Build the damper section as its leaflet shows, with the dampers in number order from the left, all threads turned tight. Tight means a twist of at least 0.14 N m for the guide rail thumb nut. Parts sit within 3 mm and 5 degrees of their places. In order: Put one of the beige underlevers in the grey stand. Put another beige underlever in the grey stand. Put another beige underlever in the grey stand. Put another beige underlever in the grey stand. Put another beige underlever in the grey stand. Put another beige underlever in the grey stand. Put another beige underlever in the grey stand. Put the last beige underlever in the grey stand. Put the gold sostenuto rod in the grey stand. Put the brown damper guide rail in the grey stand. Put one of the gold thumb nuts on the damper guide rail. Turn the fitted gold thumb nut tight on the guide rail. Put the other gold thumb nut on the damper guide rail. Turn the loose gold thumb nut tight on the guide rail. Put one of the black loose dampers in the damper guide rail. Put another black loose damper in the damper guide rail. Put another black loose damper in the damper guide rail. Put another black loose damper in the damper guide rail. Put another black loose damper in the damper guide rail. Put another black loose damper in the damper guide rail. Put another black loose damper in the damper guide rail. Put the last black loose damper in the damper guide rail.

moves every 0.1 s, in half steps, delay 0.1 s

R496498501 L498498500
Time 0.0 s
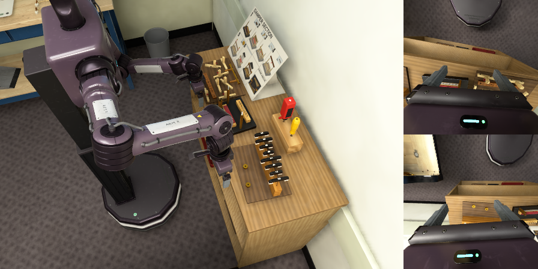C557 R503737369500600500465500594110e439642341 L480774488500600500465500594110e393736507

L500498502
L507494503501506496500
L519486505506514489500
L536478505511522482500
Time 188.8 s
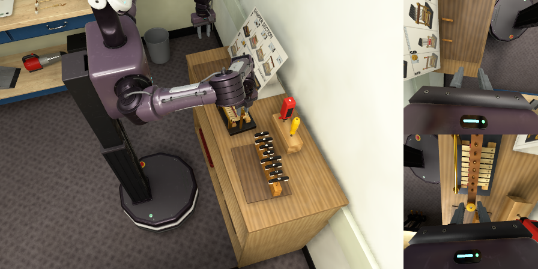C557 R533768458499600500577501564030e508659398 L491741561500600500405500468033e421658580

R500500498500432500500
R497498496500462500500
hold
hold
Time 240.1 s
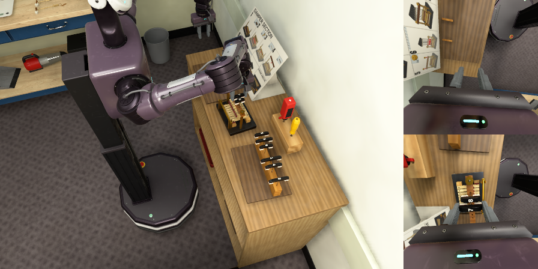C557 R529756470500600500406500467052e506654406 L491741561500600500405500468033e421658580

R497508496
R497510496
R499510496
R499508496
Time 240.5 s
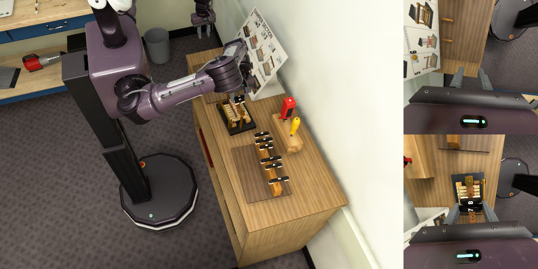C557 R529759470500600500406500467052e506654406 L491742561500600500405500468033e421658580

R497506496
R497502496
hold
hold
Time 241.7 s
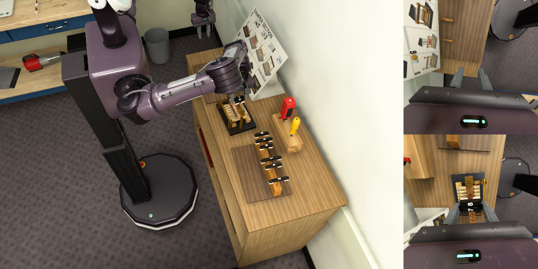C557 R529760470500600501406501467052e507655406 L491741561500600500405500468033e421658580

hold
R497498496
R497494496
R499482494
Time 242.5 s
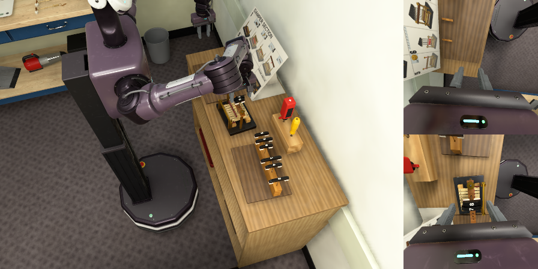C557 R532751464500600500405500467074e505650399 L491742561500600500405500468033e421658580

R547508395500508500500
R552524388500510500500e503532430
R554530388500510500500e503546430
R552532388500510500500e498542435
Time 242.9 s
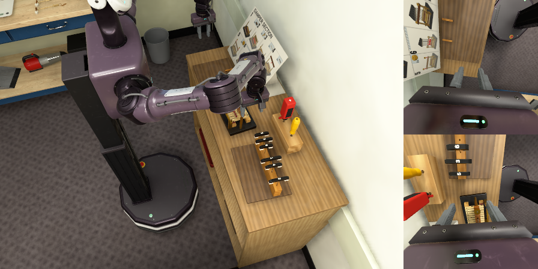C557 R542754443500600500404500474074e505653387 L491741560500600500405500468033e421658580

R549532391500510500500e498546445
R543534402498508498500
R536538420498506498500e499538474
R523538451e504538487
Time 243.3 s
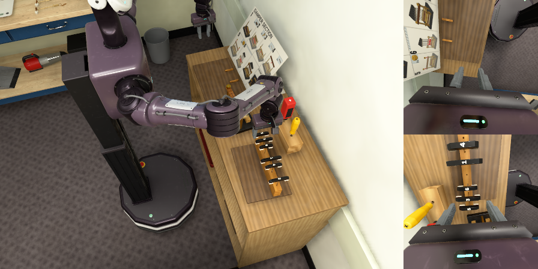C557 R553762421500600500402500480074e504662373 L491741560500600500405500468033e421658580

R508534476
R502522491
R500512498
hold
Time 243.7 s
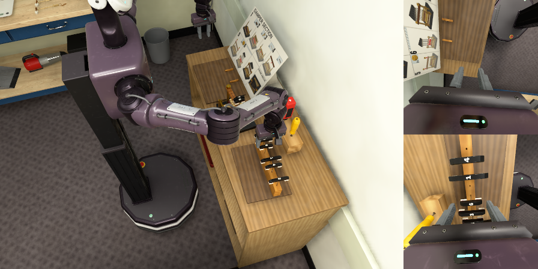C557 R556769416500600500402500481074e504668371 L491741560500600500405500468033e421658580

R496500501
hold
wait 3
R498498500
R496498501
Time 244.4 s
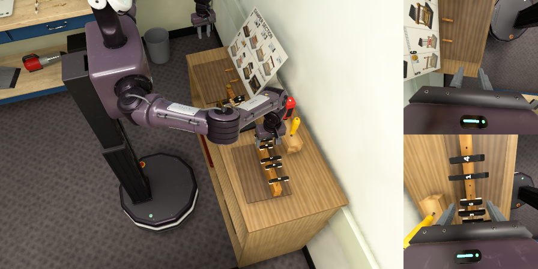C557 R556769416500600499402500481074e504669371 L491741560500600500405500468033e421658580

hold
hold
R498508498
R498520498
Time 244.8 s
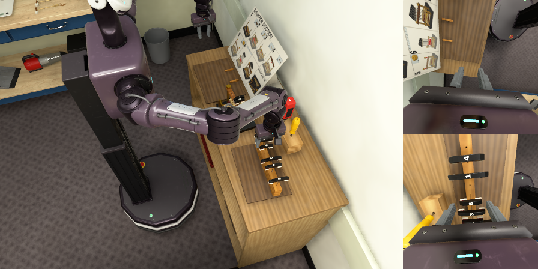C557 R556769416500600499402500481074e504669371 L491741560500600500405500468033e421658580

R498526498
R498524498
R498518498502500500500
R498510498502500500460
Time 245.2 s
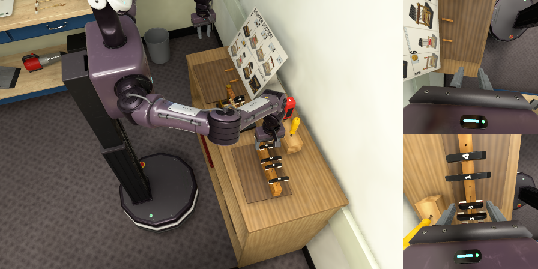C557 R556775416500600500402500481074e505672372 L491741561500600500405500468033e421658580

R498502498500500500460
R498500498500500500460
hold
hold
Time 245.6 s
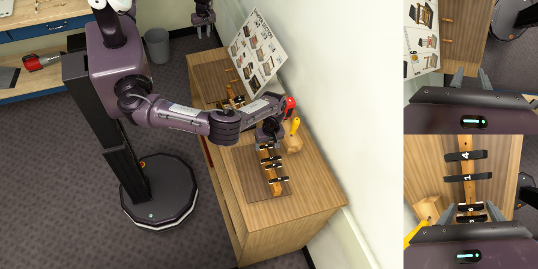C557 R556776416500600500402500480074e505672372 L491741560500600500405500468033e421658580

R498498498500500500460
R498498498500500500490
R498498498500500500490
R498496498500500500490
R498484498
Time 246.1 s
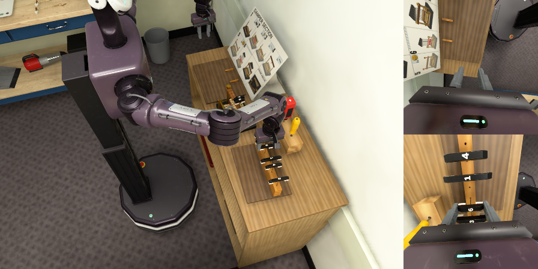C557 R556776416500600500402500481057e505672372 L491741560500600500405500468033e421658580

R498466498
R496446499
R496432501
R498420498e492462501
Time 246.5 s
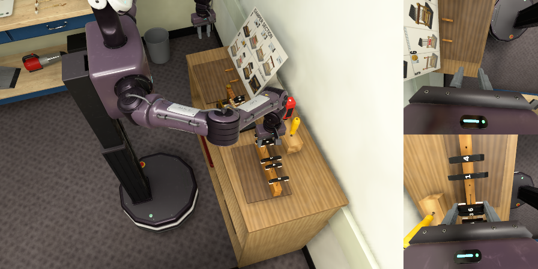C557 R556767416500600500402500481057e504669370 L491741560500600500405500468033e421658580

R498412498e490458502
R497396505e489456504
R492384514e487442515
R479392539500498500500e488430531
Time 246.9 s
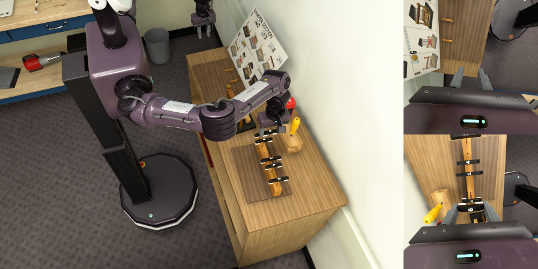C557 R555746417500600500402500481057e501660369 L491741560500600500405500468033e421658580

R464412568e493434548
R450444593500494500500e499450557
R445470608500492502500e502460567
R444480614500490502500e507474572
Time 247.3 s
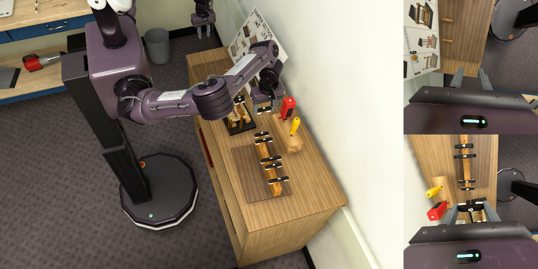C557 R547729433501600500403501477057e498646376 L491741560500600500405500468033e421658580

R442482615500490500500e512486573
R442484613502490500500e506484576
R443484608502492500505e495478582
R449492595502494502500e496488576
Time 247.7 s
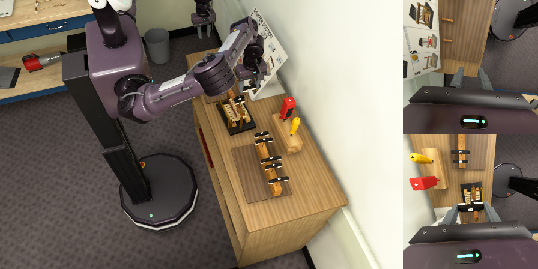C557 R535726459500600500404500470057e499640392 L491742561500600500405500468033e421658580

R461508575502496502500e504504562
R478540543
R491566516
R498566500
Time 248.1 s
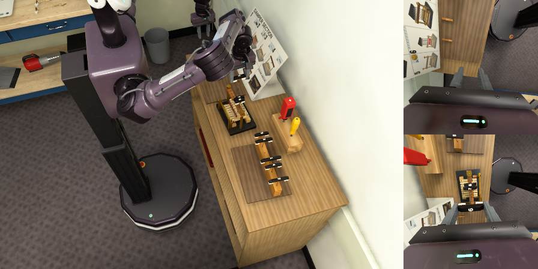C557 R528731474499600500405500468058e499640405 L491742561500600500405500468033e421658580

R499550496
R497530496
R495516497
hold
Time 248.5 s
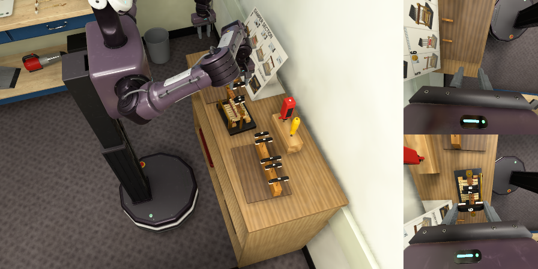C557 R528741474499600501405500468058e503646406 L491741560500600500405500468033e421658580

hold
hold
hold
hold
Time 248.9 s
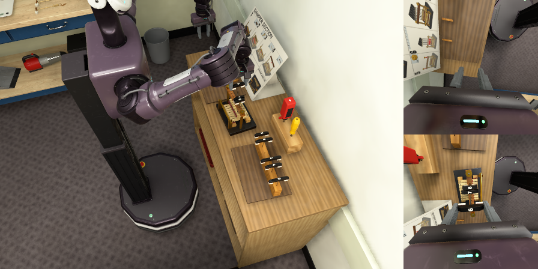C557 R528742474500600501405500468058e503647406 L491741561500600500405500468033e421658580

hold
R497498496
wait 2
R499500496
R497504496500498500500
R498508498
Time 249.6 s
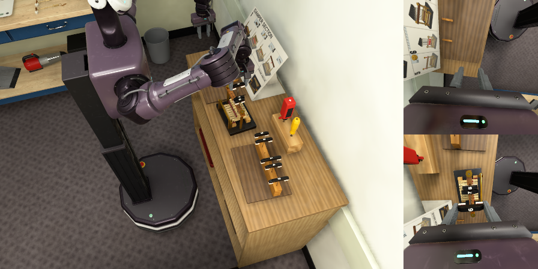C557 R528742474500600501405500468058e503647406 L491741561500600500405500468033e421658580

R498510498
R497510496
R497510496
R497508496
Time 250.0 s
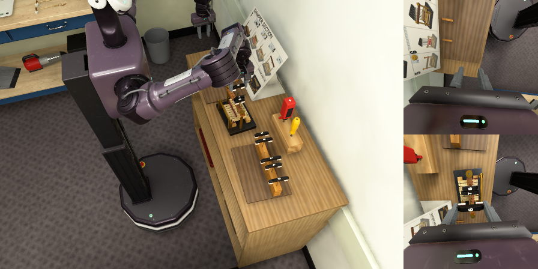C557 R528744474499600500405500467058e504648406 L491742561500600500405500468033e421658580

R498508498
R498510498
R498510498
R497510496
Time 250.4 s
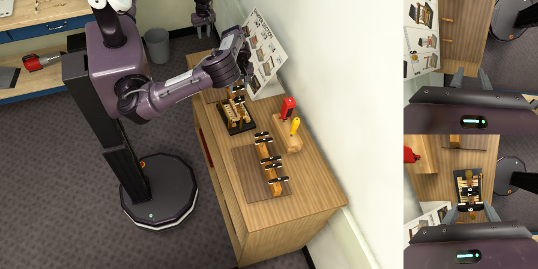C557 R528746474500600501405500467058e504649407 L491741561500600500405500468033e421658580

R497510496
R497510496e500502510
R497510496
R498510498
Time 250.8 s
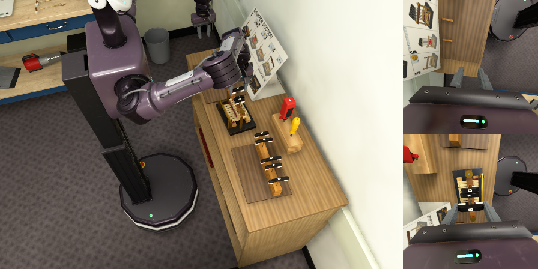C557 R528749474500600501405500467058e505650407 L491742561500600500405500468033e421658580

R498510498
R497510496
R497510496
R499510496
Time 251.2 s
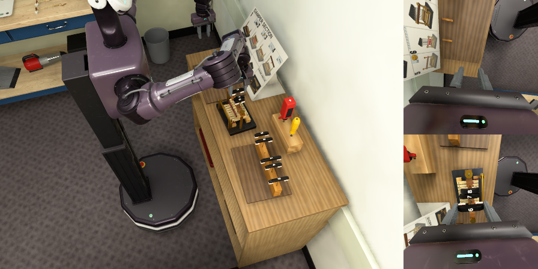C557 R528751474500600500406500467058e505651408 L491742561500600500405500468033e421658580

R499510496
R497510496
R497510496
R497510496
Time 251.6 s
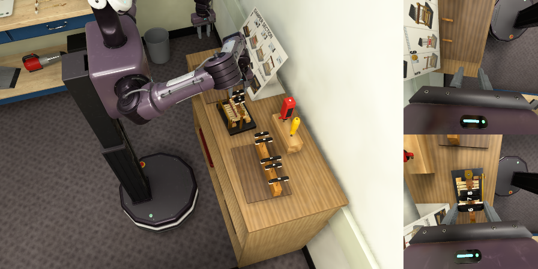C557 R528754474500600501405500467058e506653408 L491742561500600500405500468033e421658580

R497510496
R497510496
R499510496
R499510496
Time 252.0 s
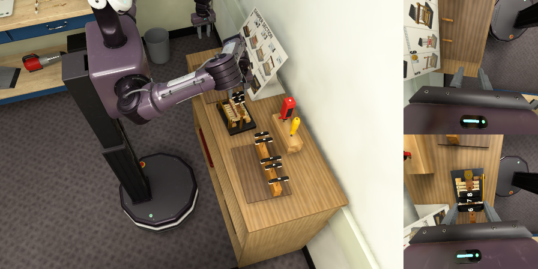C557 R528757474500600501405500467058e506654408 L491742561500600500405500468033e421658580

R497508496
R497508496
R497508496
R499508496
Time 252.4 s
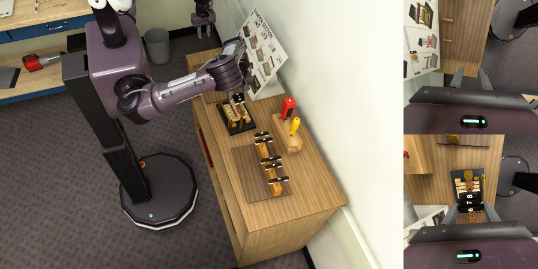C557 R528759474500600501405500467058e507655409 L491741561500600500405500468033e421658580

hold
R497498496
hold
hold
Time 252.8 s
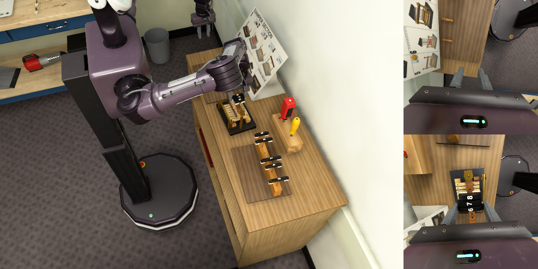C557 R528760474500600501405500467058e507656409 L491742561500600500405500468033e421658580

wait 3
R498498498500500500512
hold
hold
R499500496
hold
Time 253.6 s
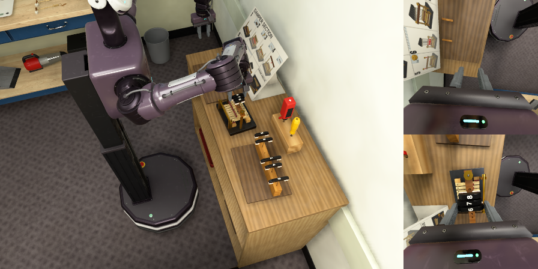C557 R528760474500600501405500467070e507656409 L491741561500600500405500468033e421658580

R499488496
R499472494500500500510
R510458478
R524450453500502500500
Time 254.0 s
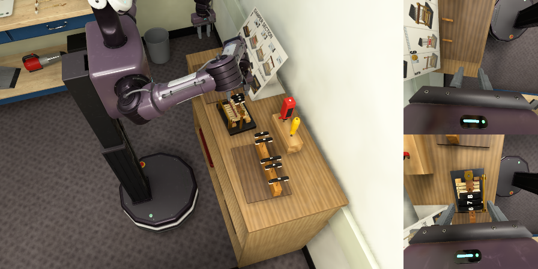C557 R528756473499600500406500467080e506653406 L491742561500600500405500468033e421658580

R539472425500506500500
R553508404500508500500
R561530393500512500500
R563538390500514500500e507538438
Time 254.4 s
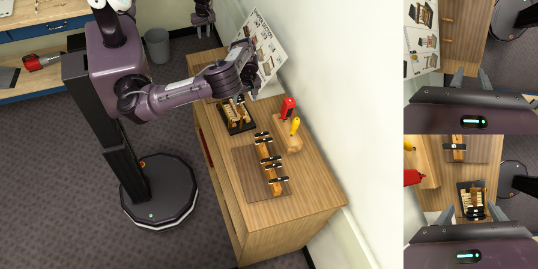C557 R536752459500600500404500471080e506652396 L491741561500600500405500468033e421658580

R558542397500512498500e508552444
R550544407498508498500e506550456
R534544434498506498500e508548476
R520542464e506538489
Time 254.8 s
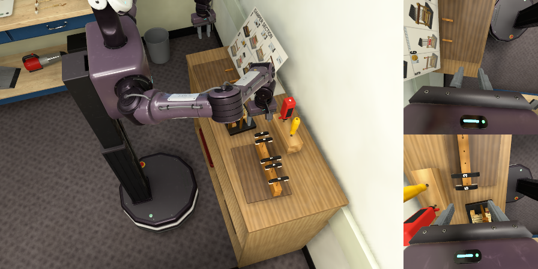C557 R551763435500600500402500480080e507664381 L491741560500600500405500468033e421658580

R507532484
R501518494
R498506500
hold
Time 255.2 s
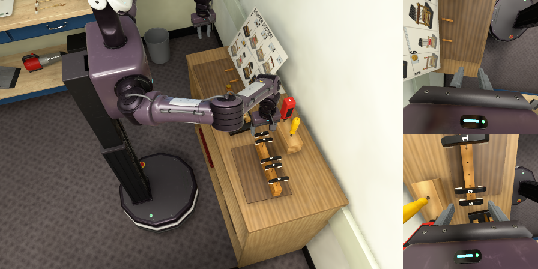C557 R553769431500600500402500481080e507667381 L491741561500600500405500468033e421658580

hold
hold
R498510498
R498520498
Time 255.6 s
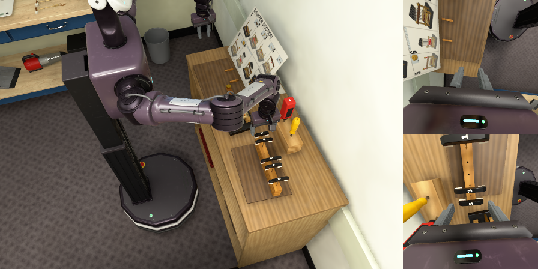C557 R553769432500600500402500481080e507667381 L491741561500600500405500468033e421658580

R497524496
R498524498502498500500
R498518498
R497510496500500500460
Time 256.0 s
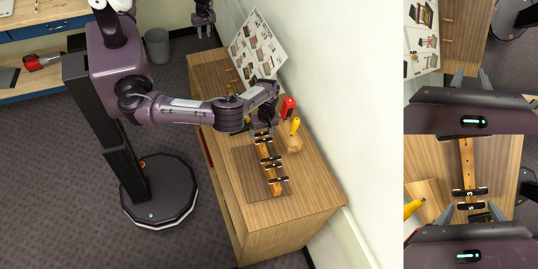C557 R553775432500600500402500480080e508670382 L491741561500600500405500468033e421658580

R498504498500500500460
R498500498500500500460
hold
R498498498500500500460
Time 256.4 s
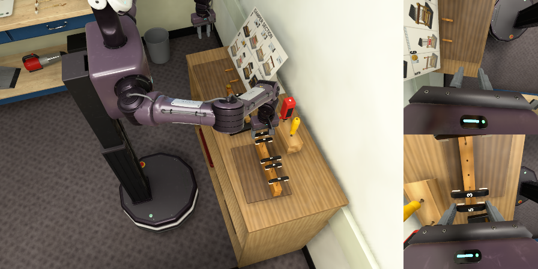C557 R553776432500600500402500480064e508671382 L491741561500600500405500468033e421658580

R498498498500500500490
R498496498500500500490
R498482498500500500490
R498464498
R498444498
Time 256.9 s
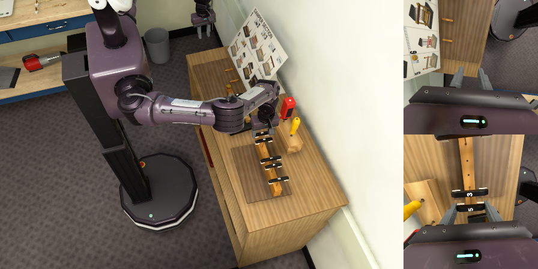C557 R553774432500600500402500480063e508670382 L491741561500600500405500468033e421658580

R498430498
R498416498e489458498
R498406498e488452500
R496390501e486452501
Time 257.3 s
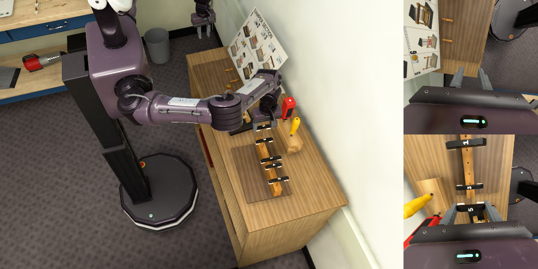C557 R553759432500600500402500480063e506663379 L491741560500600500405500468033e421658580

R492378510e480438512
R478388535e481434530
R461410562500496500500e483434548
R446442590500492500500e489450559
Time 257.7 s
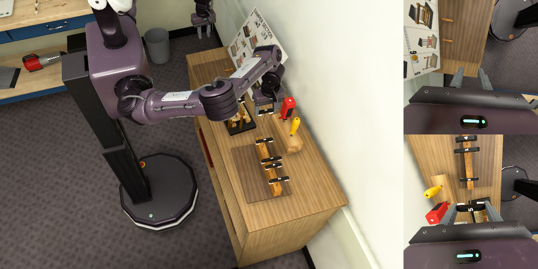C557 R551735435500600500402500480063e501649380 L491741560500600500405500468033e421658580

R437468606500490500500e495466570
R434484612500488502500e496474578
R434488612502488502500e497484580
R439492599502490500500e499496571
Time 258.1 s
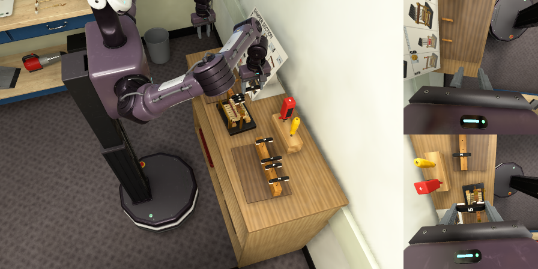C557 R538726458500600500404500473063e499640394 L491741561500600500405500468033e421658580

R450504579502494500505e504506562
R469538549e512522542
R484568521e519536527
R494568503
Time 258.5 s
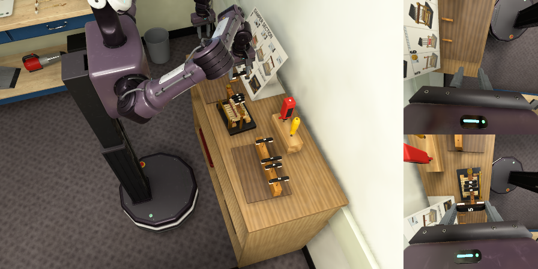C557 R527729476500600500405500468063e499641407 L491741561500600500405500468033e421658580

R499552496
R497532496
R495518497500498500500
hold
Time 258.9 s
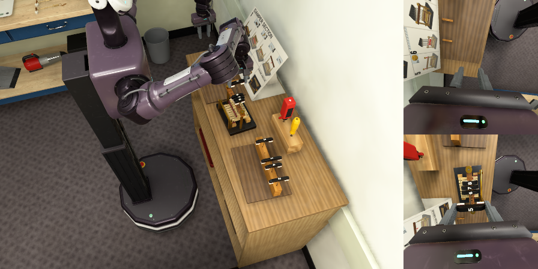C557 R527741477500600501405500468064e503647408 L491742560500600500405500468033e421658580

hold
hold
hold
hold
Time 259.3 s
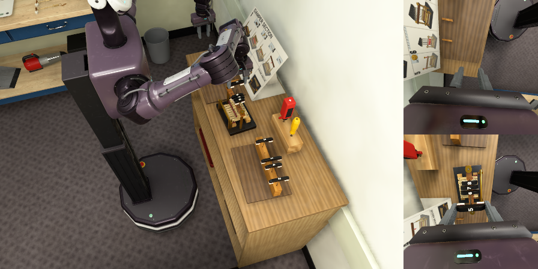C557 R526742477500600501406500467064e503647409 L491741561500600500405500468033e421658580

R500500498
R500504498
R497508496
R497508496
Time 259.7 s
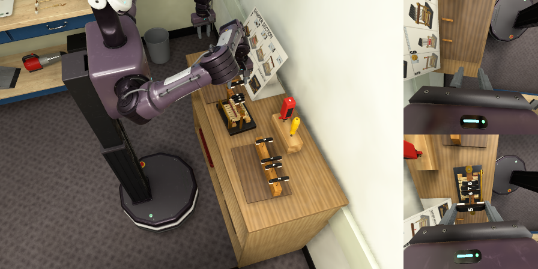C557 R527742477500600501405500467064e503647409 L491742561500600500405500468033e421658580

R499510496
R499510496
R498510498
R498510498
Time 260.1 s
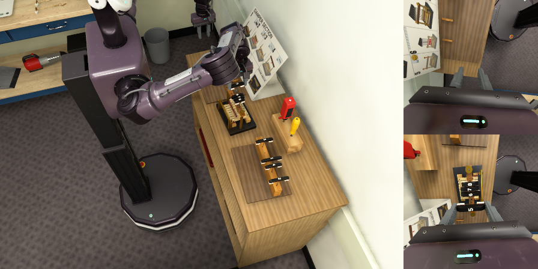C557 R527745477500600501405500467064e504649409 L491741561500600500405500468033e421658580

R498510498
R498510498
R497510496
R497508496
